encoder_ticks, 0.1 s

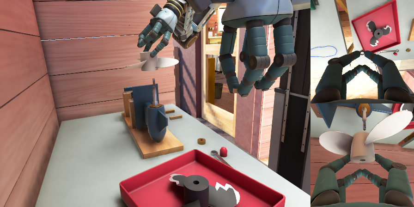R joints 24 38 -47 139 12 -93 -39, 445 -107 332, 69 11 -72, -16 99 0, 45, tips 19 -29 130, 19 32 131, -19 5 125, -19 -5 124. L joints 37 68 -43 122 73 -96 130, 392 286 287, 0 0 -100, -10 -100 0, 7, tips 19 11 131, 19 -11 130, -19 -5 128, -19 5 128. Torso joints 839. Base. Camera 605 536 355, -26 -92 -29, -96 29 -7
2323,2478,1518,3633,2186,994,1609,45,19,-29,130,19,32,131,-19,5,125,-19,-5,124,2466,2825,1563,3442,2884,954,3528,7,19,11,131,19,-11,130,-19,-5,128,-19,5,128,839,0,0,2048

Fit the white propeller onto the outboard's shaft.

2299,2486,1495,3634,2160,1017,1619,30,19,6,115,19,-20,103,-19,-17,110,-19,17,109,2465,2825,1563,3442,2883,955,3528,0,19,-7,123,18,16,114,-19,13,117,-19,-13,117,839,0,0,2048
